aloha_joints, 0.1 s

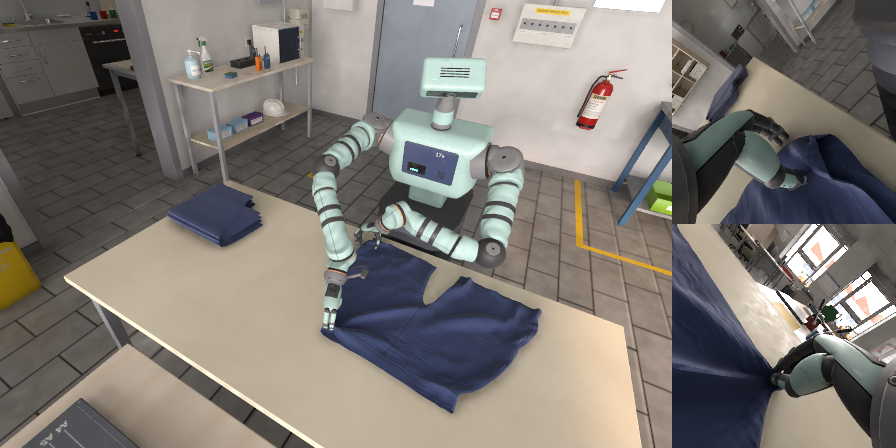R joints 92 27 -100 59 -146 35 -112, 706 -31 25, 24 7 -97, 93 26 25, 0, tips 15 37 103, 18 48 105, 4 44 103. L joints 63 23 -68 111 77 -73 23, 327 -101 16, -1 0 -100, 1 100 0, 48, tips 13 -9 104, 17 -69 105, 3 -70 105. Torso joints 210. Base. Camera 1228 245 811, -71 -38 -60, -50 86 5
[1.093, 0.409, -1.188, 1.944, 1.340, -1.278, 0.409, 0.59, 0.013, -0.009, 0.104, 0.017, -0.069, 0.105, 0.003, -0.070, 0.105, 1.601, 0.468, -1.752, 1.023, -2.555, 0.604, -1.952, 0.00, 0.015, 0.037, 0.103, 0.018, 0.048, 0.105, 0.004, 0.044, 0.103, 0.210, 0.000, 0.000, 0.000]

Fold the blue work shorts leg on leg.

[1.088, 0.409, -1.190, 1.941, 1.334, -1.274, 0.404, 0.59, 0.013, -0.011, 0.104, 0.017, -0.069, 0.105, 0.003, -0.069, 0.105, 1.600, 0.468, -1.752, 1.023, -2.555, 0.604, -1.952, 0.00, 0.018, 0.067, 0.083, 0.016, 0.024, 0.092, 0.004, 0.035, 0.098, 0.210, 0.000, 0.000, 0.000]
